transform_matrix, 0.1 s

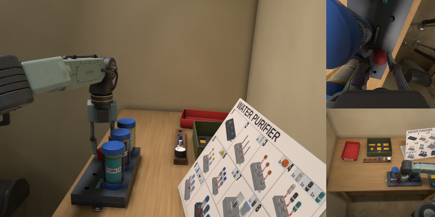R 534 5 69, 0 0 -100, -100 -2 0, 34. Base. Camera 530 -863 459, 20 94 -29, 98 -20 4
matrix: 0.022 -1.000 -0.004 0.534 -1.000 -0.023 0.003 0.005 -0.003 0.004 -1.000 0.069; gripper: 0.034
base: 0.000 0.000 0.000

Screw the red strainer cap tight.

matrix: 0.023 -1.000 0.004 0.535 -1.000 -0.023 -0.001 0.004 0.001 -0.004 -1.000 0.068; gripper: 0.044
